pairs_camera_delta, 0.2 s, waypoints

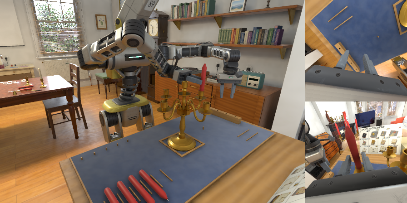R 225 -95 818, 80 37 -47, -57 25 -78, 32. L 398 -31 941, 1 94 35, -99 -3 13, 43. Base. Camera 1316, -1 -94 -35

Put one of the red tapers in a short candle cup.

R: position x=+0 y=+0 z=+0 grip=+1 | L: position x=+0 y=+0 z=+0 | base forward=+0 left=+0 turn_left=+0.0
